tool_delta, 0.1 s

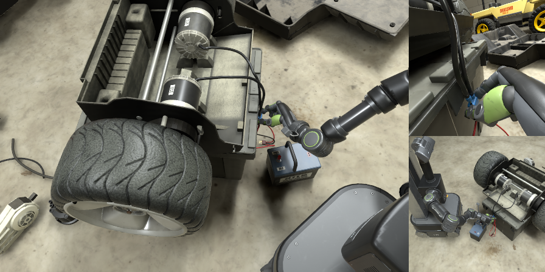R 94 882 537, -79 57 22, 21 -8 97, 8, tips 16 32 114, 21 62 112, 7 51 61, -12 48 55, -26 45 51. Camera 1119, -9 88 47, 99 10 0

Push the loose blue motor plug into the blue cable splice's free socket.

R501502501500500500492t506526490i501484495m500500500r500500500l500500500
